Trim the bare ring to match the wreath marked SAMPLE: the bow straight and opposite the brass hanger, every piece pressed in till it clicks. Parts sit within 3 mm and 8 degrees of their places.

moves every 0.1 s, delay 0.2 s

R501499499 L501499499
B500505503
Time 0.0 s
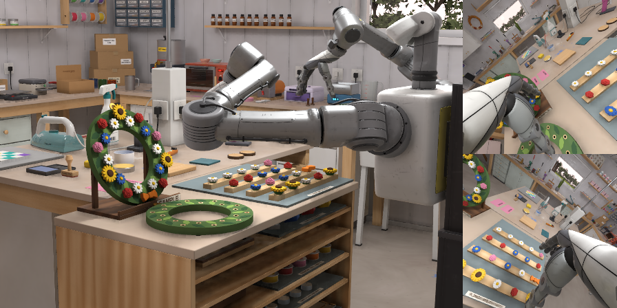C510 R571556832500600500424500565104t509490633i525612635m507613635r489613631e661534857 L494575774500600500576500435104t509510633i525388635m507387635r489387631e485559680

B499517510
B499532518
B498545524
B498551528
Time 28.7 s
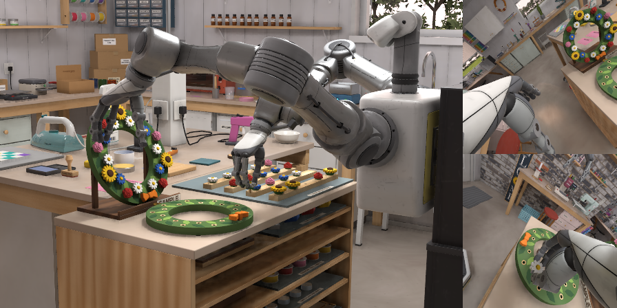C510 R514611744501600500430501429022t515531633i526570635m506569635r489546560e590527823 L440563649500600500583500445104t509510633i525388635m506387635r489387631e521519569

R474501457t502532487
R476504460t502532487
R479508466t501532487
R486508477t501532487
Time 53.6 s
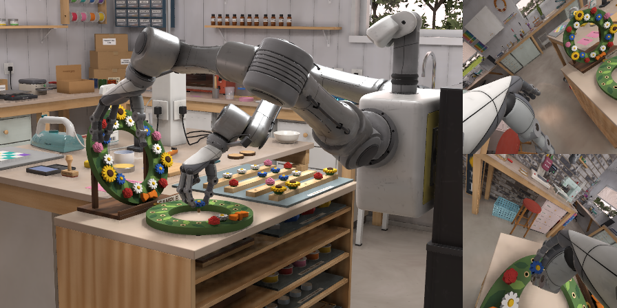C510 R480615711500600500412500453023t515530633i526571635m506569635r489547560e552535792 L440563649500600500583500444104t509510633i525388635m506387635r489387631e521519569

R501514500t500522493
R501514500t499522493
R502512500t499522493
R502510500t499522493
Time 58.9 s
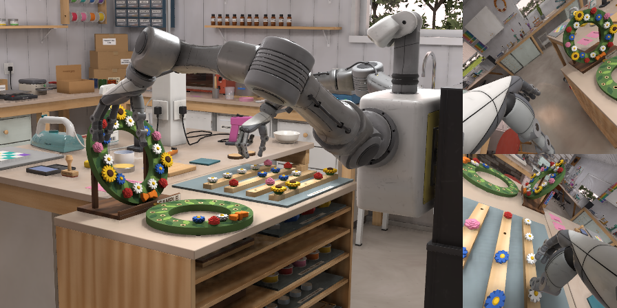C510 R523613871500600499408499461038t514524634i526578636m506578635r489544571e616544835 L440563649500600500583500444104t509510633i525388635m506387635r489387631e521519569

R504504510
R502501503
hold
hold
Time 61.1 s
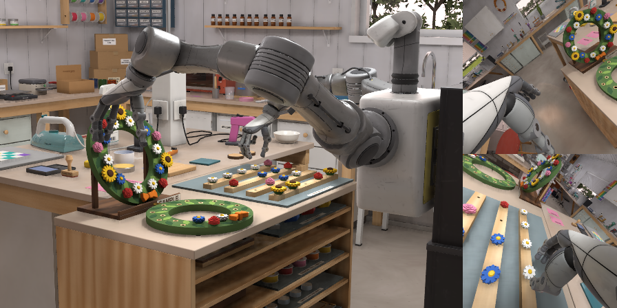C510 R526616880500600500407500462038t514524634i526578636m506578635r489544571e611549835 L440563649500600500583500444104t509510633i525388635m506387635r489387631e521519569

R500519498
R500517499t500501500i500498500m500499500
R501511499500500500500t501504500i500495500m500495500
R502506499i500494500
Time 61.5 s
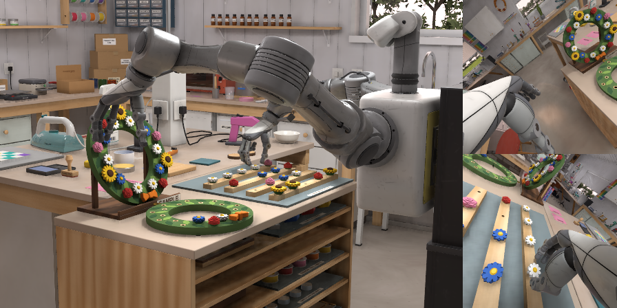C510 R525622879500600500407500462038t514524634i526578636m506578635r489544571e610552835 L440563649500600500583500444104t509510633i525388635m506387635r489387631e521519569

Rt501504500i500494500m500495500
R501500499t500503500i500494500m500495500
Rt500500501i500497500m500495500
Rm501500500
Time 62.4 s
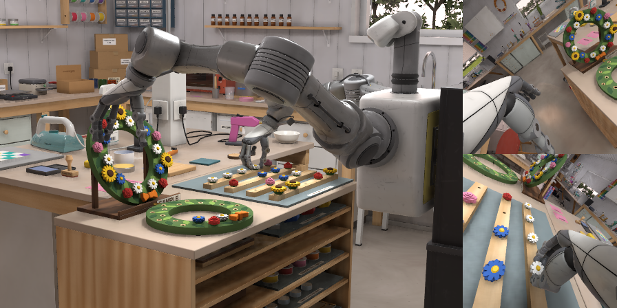C510 R525625879500600500407500462024t515529634i526569636m506570635r489544570e610554835 L440563649500600500583500444104t509510633i525388635m506387635r489387631e521519569

R501476498t503533487r500500497
R499476491t502526491i497483494m500487495r500500497
R497480482t502524492i498485495m499489495r500501497
R493484469t502524492r500501497
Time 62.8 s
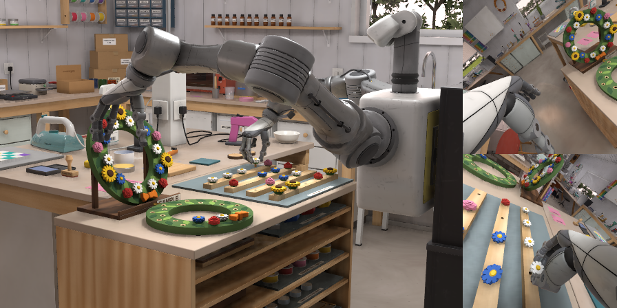C510 R525619879500600500407500462023t515530634i526569636m507570635r489544566e611550835 L440563649500600500583500444104t509510633i525388635m506387635r489387631e522519569

R490488456t503528490i497484495m499487495r500501497e513483500
R489493448t503532488i496482494m500486494r500501498e511480498
R489497446t504535486i496480492m500485493
R489498445t503534486r500501499
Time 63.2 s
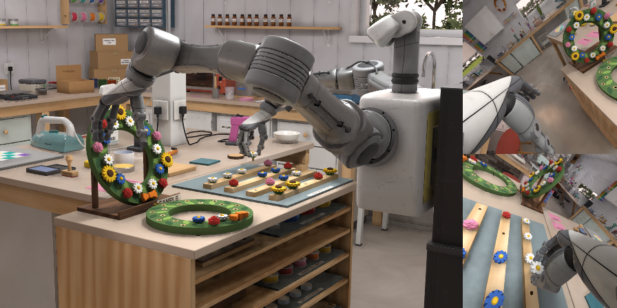C510 R522611867500600500407500462023t515530634i527569636m506569635r489545562e617542835 L440563650500600500583500444104t509510633i525388635m506387635r489387631e521519569

R489499446t503534486
R488499446t503534487i497480493e492487496
R488500446t503534487e488484494
R488499445t503534487m500485494e486484493
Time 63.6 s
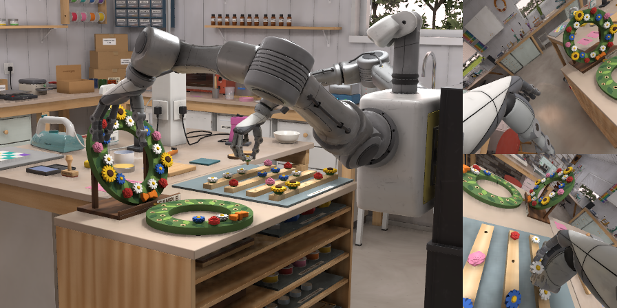C510 R516611843500600501407501462023t515530634i526569636m506569635r489546560e620535834 L440563649500600500583500444104t509510633i525388635m506387635r489387631e521519569

R489499445t503534487e483484492
R489499446t503534487
R489499446t503534486
R489499446t503534486
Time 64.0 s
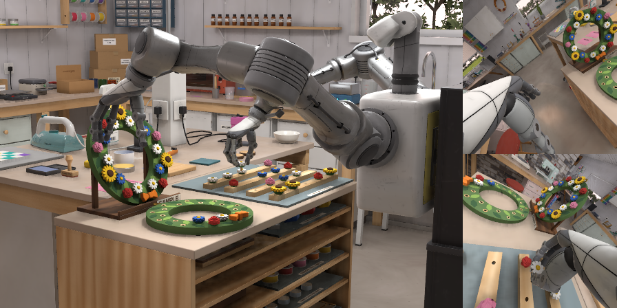C510 R511611822500600501407501462023t515530634i527569636m506569635r489546560e615527831 L440563649500600500583500444104t509510633i525388635m506387635r489387631e521519569

R489499446t503534486e472488487
R489500445t503534486e471493487
R489500445t503534486
R489501447t503534486
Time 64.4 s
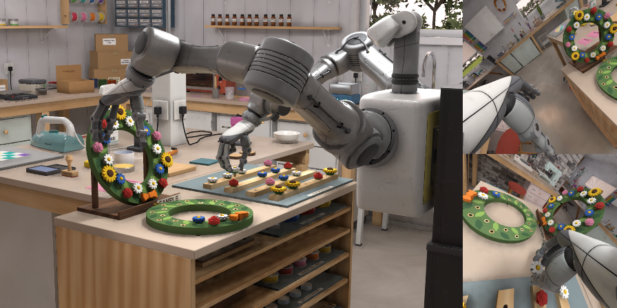C510 R505610796501600501407501462023t515530634i527569636m507569635r489546560e604521826 L440563649500600500583500444104t509510633i525388635m506387635r489387631e521519569

R489501448t503534486
R490504452t503534486
R491507458t503534486
R495508471t503534486
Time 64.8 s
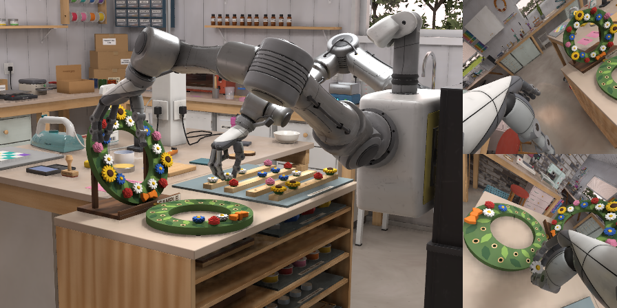C510 R499611772501600501407501462023t515530634i527569636m507569635r489546560e592524822 L440563649500600500583500444104t509510633i525388635m506387635r489387631e521519569

R498507484t503534486
R500504494t503531489i496481493m499486494
Rt502524492i496484495m500489496
Rt502524492
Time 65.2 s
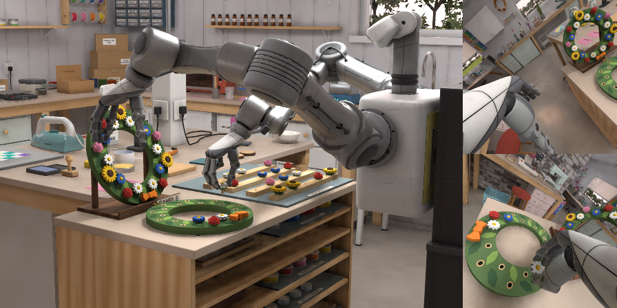C510 R495614758500600501407501462023t515530634i527569636m507569635r489546560e583530820 L440563649500600500583500444104t509510633i525388635m506387635r489387631e521519569

Rt502524492
Rt502524492
R502499500t502525492
Rt502525492
Rt502525492
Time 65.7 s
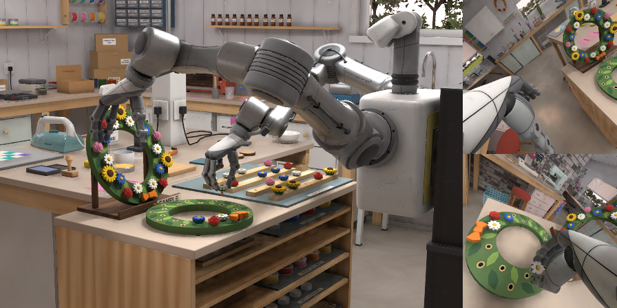C510 R495615758500600500407500462023t515530634i526569636m507569635r489546560e583531820 L440563649500600500583500444104t509510633i525388635m506387635r489387631e521519569

Rt502525492i497485495
Rt502525492
Rt502525492
Rt502525492
Rt502525492
Rt502525492
Rt502525492
R501499501t502525492
Rt502525492
R502499501t502525492
Rt502525492e498497498
Rt502525492
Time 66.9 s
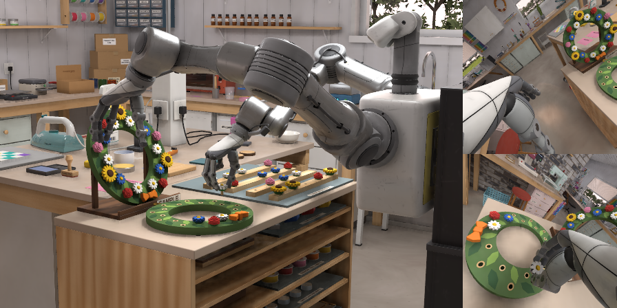C510 R495615758500600500407500462023t515529634i526569636m507569635r489546560e583531820 L440563649500600500583500444104t509510633i525388635m506387635r489387631e521519569

Rt502525492
Rt502525492
Rt502525492
Rt502525492
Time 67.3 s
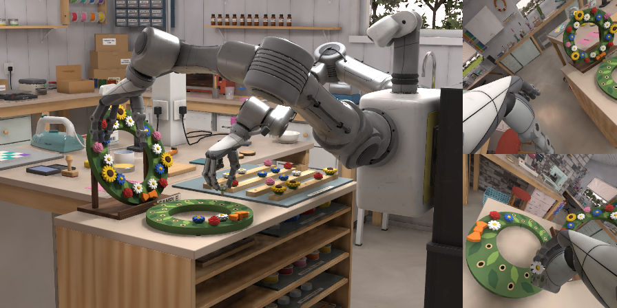C510 R495615758500600500407500462023t515529634i526569636m507569635r489546560e583530820 L440563649500600500583500444104t509510633i525388635m506387635r489387631e521519569

Rt502525492
R501500500t502525492
R501507501t502525492
R501514501t502525492
R502515501t502525492
R502513501t502525492
R501511500t502525492
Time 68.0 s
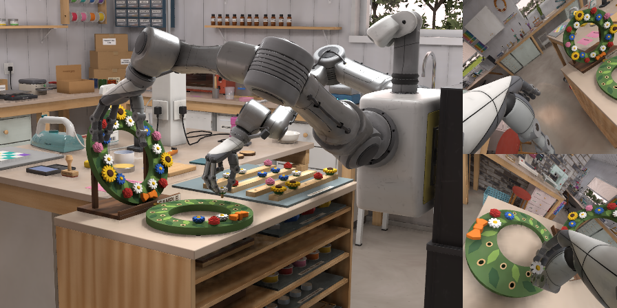C510 R495618759500600500407500462023t515529634i526569636m507569635r489546560e582533820 L440563649500600500583500444104t509510633i525388635m506387635r489387631e521519569

R501511500t502525492
R501511500t502525492
R502513500t502525492
R502511501t502525492
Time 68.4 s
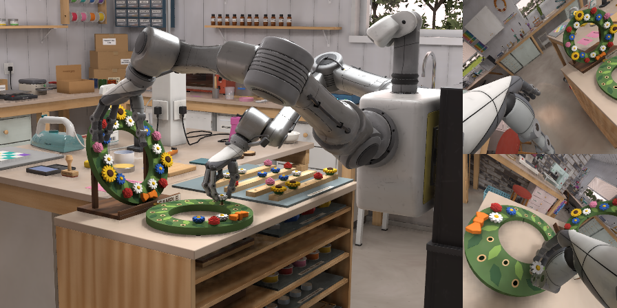C510 R495623759500600500407500462023t515530634i526569636m507569635r489546560e582538821 L440563649500600500583500444104t509510633i525388635m506387635r489387631e521519569

R502513501t503529490i497484494m499489495
R502513501t503532488i497482493m499487494
Rt504535486i497482493m499485493
Rt504535487m500485494
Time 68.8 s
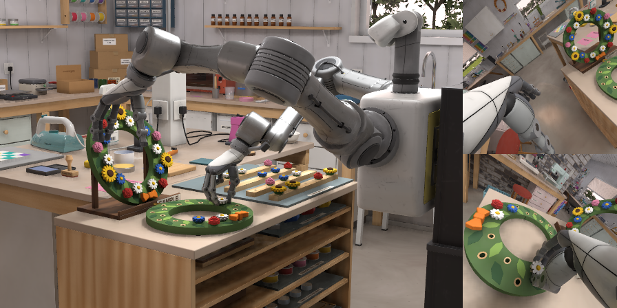C510 R495626758499600500407499462023t515529634i526568635m507568634r489546560e581542822 L441563649500600500583500444104t509510633i525388635m506387635r489387631e521519569

Rt504535487i496482494
Rt503529491i497486496m500488496
R503506501t501511498i499494499m500495499
R502501501t500499500i501500500m499500500
R502500501
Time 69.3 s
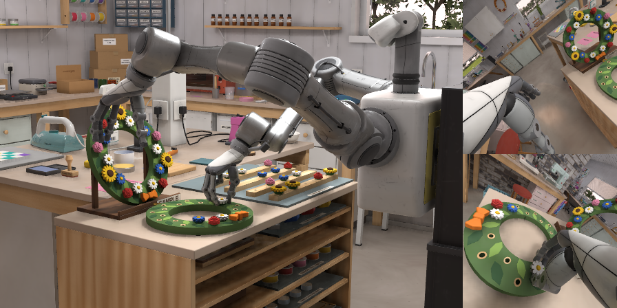C510 R495626758499600500407500462023t515529634i527568635m506568634r489546560e581542822 L440563649500600500583500444104t509510633i525388635m506387635r489387631e521520570

R503499501i500501499m500501499
R503495500t500500499
R502491500t500498500i499502500m500502500e499489497
R502484500t499497500i499503500m500503500
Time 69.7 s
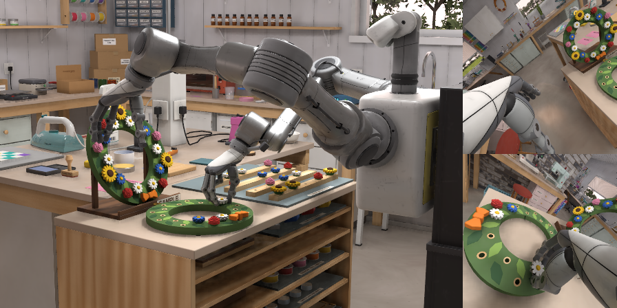C510 R495626759500600500407500462026t515527634i528570635m506569634r489546560e581541822 L440563649500600500583500444104t509510633i525388635m506387635r489387631e521519569

R502478501
R504478507i499504500m500503500r500498504
R506480515500501500500m501503501r500497507
R509484529500502500500m501503501r500498507
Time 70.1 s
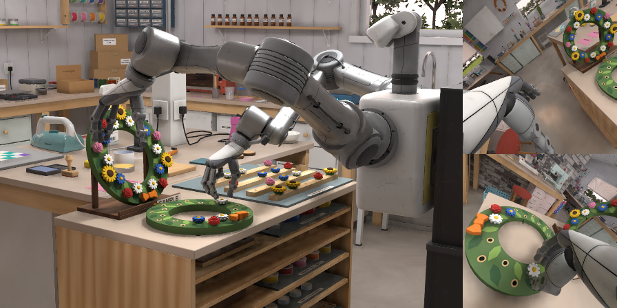C510 R495620759500600500407500462032t514525634i527573635m506573634r489546560e582535821 L440563649500600500583500444104t509510633i525388635m506387635r489387631e521519569

R513489541500503500500r500500506
R516494548500503500500t500501500r500500504e529485509
R517497551500503500500e528486507
R516498551500503500500r500500501e526489506
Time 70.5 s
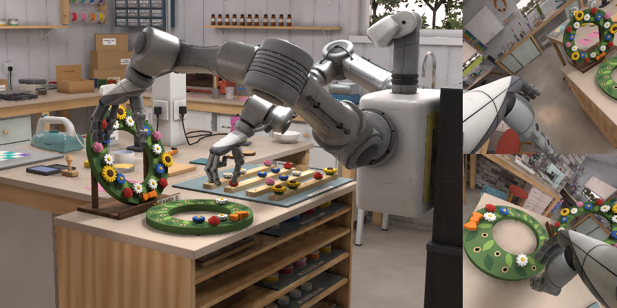C510 R499613771500600500406500465036t514524634i526576635m507576635r489544568e592528824 L440563649500600500583500444104t509510633i525388635m506387635r489387631e521519569

R516499552500503499500
R516499552500503499500
R517500551500504500500
R517500551501504500500
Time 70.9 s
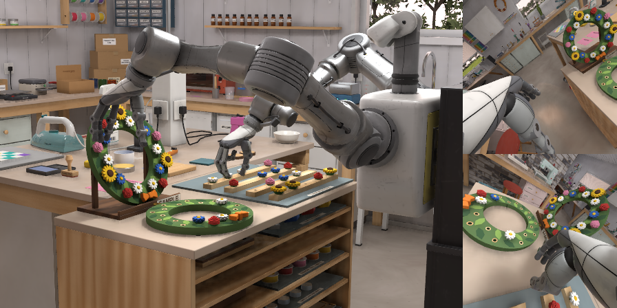C510 R505613790500600500405499468035t514525634i526576635m507576635r489544571e605522827 L440563649500600500583500444104t509510633i525388635m506387635r489387631e521519569

R517500552501503499500
R516499552501503499500
R516499552501503500500
R516499552500503500500e516513507
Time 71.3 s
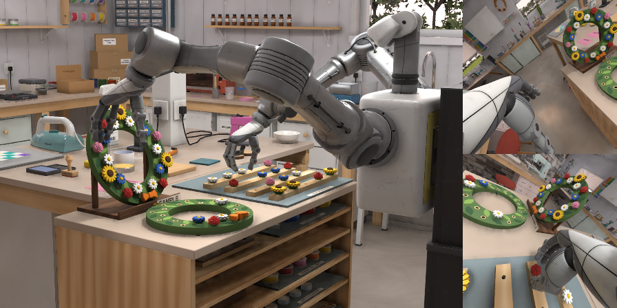C510 R512613813500600500404499473035t514525634i526576635m507576635r489544571e615522829 L440563649500600500583500444104t509510633i525388635m506387635r489387631e521519569

R517499551500503499500
R516499550501503499500
R516500551501504500500
R516500552501504500500e504514504
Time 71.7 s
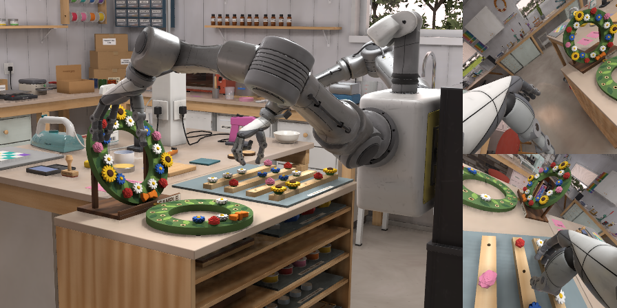C510 R520613838500600499402500478035t514525634i526576635m507576635r489544571e624528832 L440563649500600500583500444104t509510633i525388635m506387635r489387631e521519569

R517499552500503500500e500513503
R516499551500503500500e496514503
R516500551501503500500
R516500551501503500500
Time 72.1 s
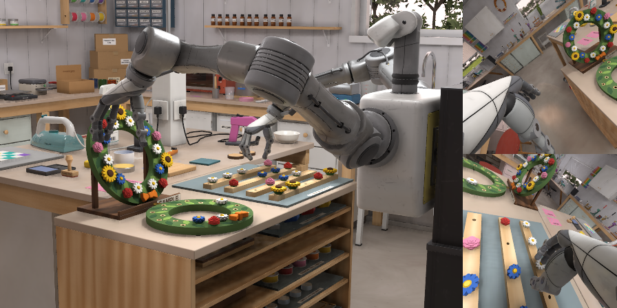C510 R527613861500600499401500483035t514525634i526576635m507576635r489544571e627534834 L440563649500600500583500444104t509510633i525388635m506387635r489387631e521519569

R516501550501504500500
R515503546501504499500
R513505542501503499500e472520500
R509506529e474516498
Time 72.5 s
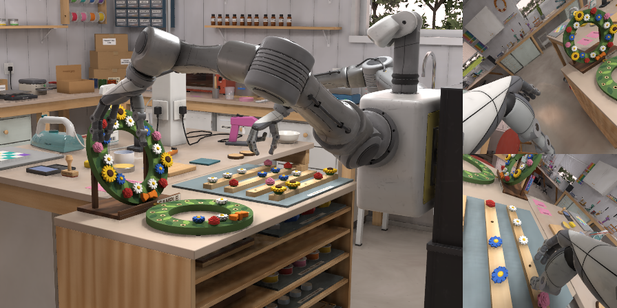C510 R534613883499600500401499488035t514525634i526576635m507576635r489544571e624542836 L440563649500600500583500444104t509510633i525388635m506387635r489387631e521519569

R506505516501501500500e482511499
R504502507
hold
hold
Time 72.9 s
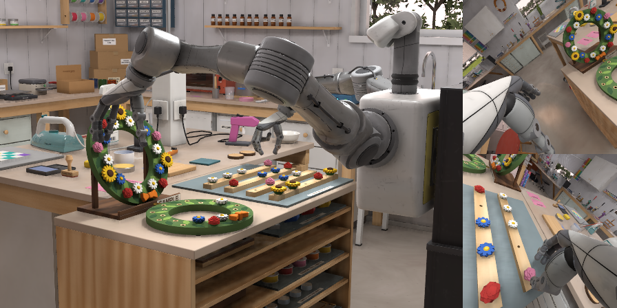C510 R538616897500600499400500491035t514525634i526576635m507576635r489544571e616548836 L440563650500600500583500444104t509510633i525388635m506387635r489387631e521519569

hold
hold
hold
R500499498
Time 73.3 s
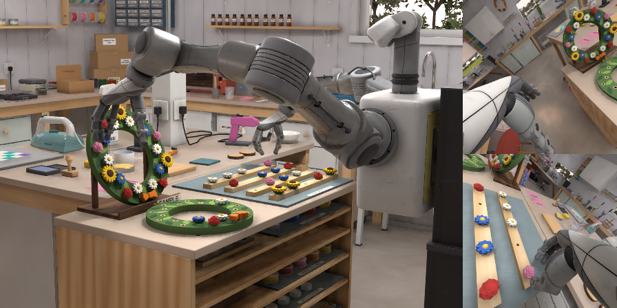C510 R538616898500600500400500491035t514525634i526576635m507576635r489544571e615548835 L440563649500600500583500444104t509510633i525388635m506387635r489387631e521519569

hold
hold
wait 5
Re502511501
Re505517502
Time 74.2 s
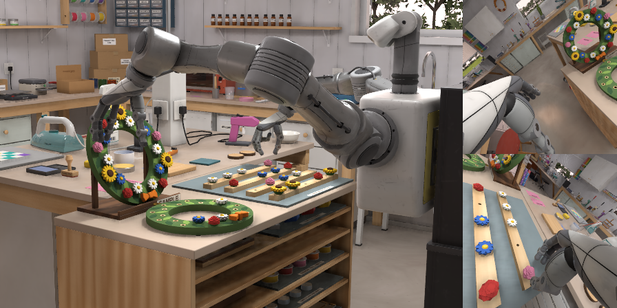C510 R538616897500600500400500491035t514525634i526576635m507576635r489544571e615548835 L440563649500600500583500444104t509510633i525388635m506387635r489387631e521519569

Re504518502
Re503519501
R500499498e501518501
Re500518501
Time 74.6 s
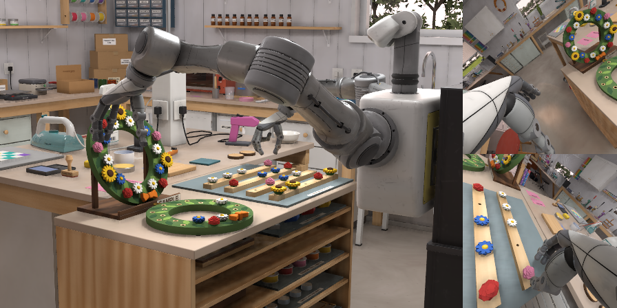C510 R538616897500600500400500491035t514525634i526576635m507576635r489544571e618553836 L440563650500600500583500444104t509510633i525388635m506387635r489387631e521519569

Re498519500 Le495506500
Re497519499
hold
R501500499
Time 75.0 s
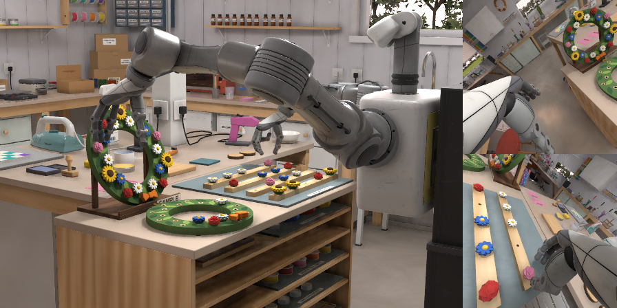C510 R538616897500600500400500491035t514525634i526576635m507576635r489544571e620561837 L440563649500600500583500444104t509510633i525388635m506387635r489387631e521520569

hold
hold
R502507499
R502516498
R501519498
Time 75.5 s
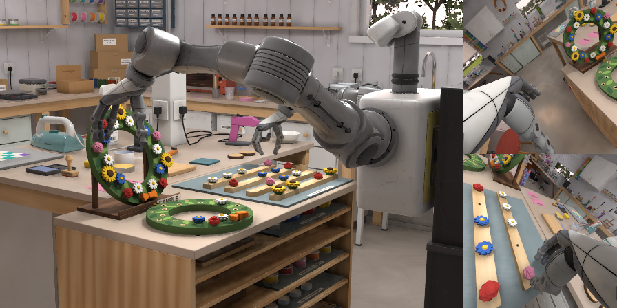C510 R538616897500600500400500491035t514525634i526576635m507576635r489544571e620563837 L440563650500600500583500444104t509510633i525388635m506387635r489387631e521519569

R501516499i500499500m500499500
R501511499t501504500i500496500m500496500
R501506499
R501502499i500496500m500496500
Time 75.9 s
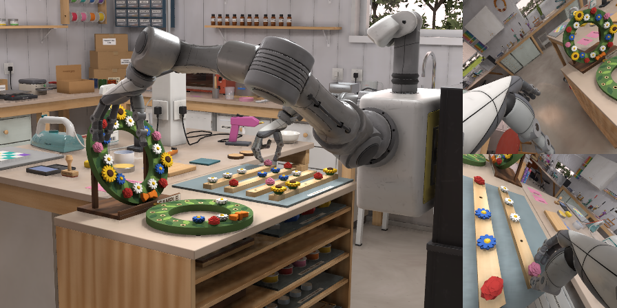C510 R538622897500600500400500491035t514525634i526576635m507576635r489544571e620567836 L440563650500600500583500444104t509510633i525388635m506387635r489387631e521519569

Rt500503500i500496500m500496500
Ri500496500m500496500
Rt500498500i499500500m500496500
Rt499500500i499499500m500501500
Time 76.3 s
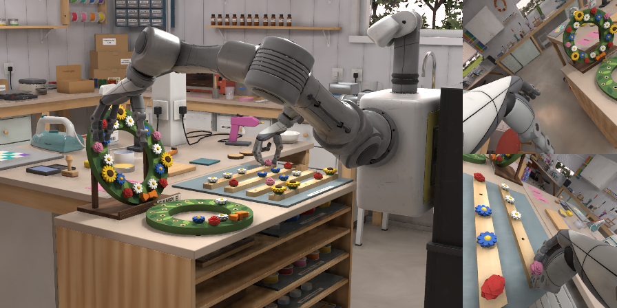C510 R538625897500600500400500491026t515529634i526571635m507571635r489544571e619568836 L440563649500600500583500444104t509510633i525388635m506387635r489387631e521519569

Rt501514497i499493498m500495498r500500499
R502494499t502524493i499488496m499490495r500500497
R501488499t502524492i498487496m499489495r500500497
R501480499t502524492i498486496m500488495r500500497
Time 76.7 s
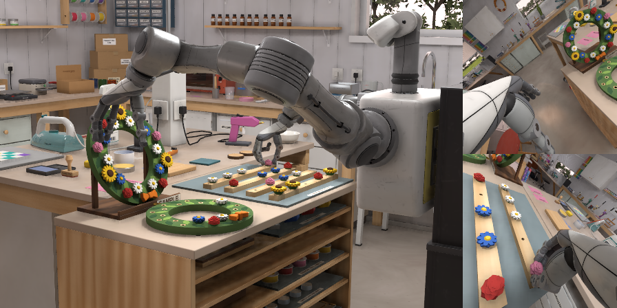C510 R538625897500600500400500491023t515530634i526570635m507569635r489544571e619568836 L440563649500600500583500444104t509510633i525388635m506387635r489387631e521519569

R500475498t502524492r500500497
R498475491t502524492r500500497
R495479482t502525492r500501497
R490485469t502525492r500501497e517490502
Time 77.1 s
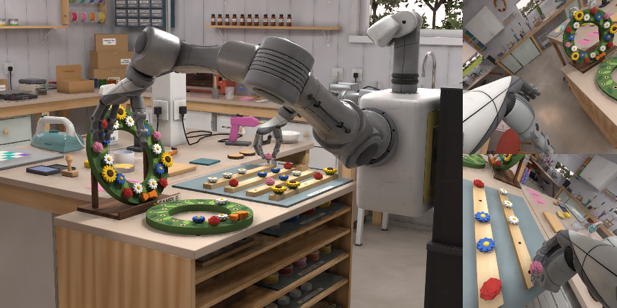C510 R538618897500600500400500491021t515531634i526569635m507568634r489544566e620565837 L440563650500600500583500444104t509510633i525388635m506387635r489387631e521519569

R486489457t503528490i497485495m499487495r500501497
R484493449t503531488i497483494m499485494r500501497
R483497447t503532487
R482499447t503532487r500501499
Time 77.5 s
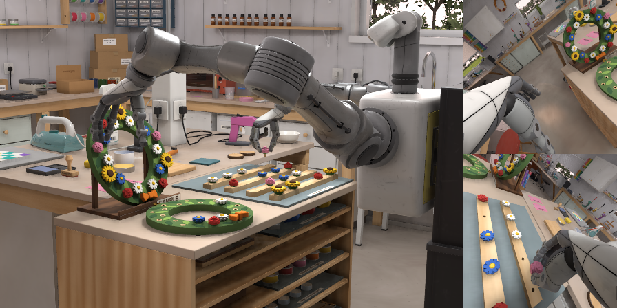C510 R533611885500600501400500491021t515532634i526569635m507568634r489545562e628561837 L440563650500600500583500444104t509510633i525388635m506387635r489387631e521519569

R481500447t503532487i496482494
R482500447t503532487e497499501
R482499447t503532487e494499500
R482499446t503532487i497482493e490500501
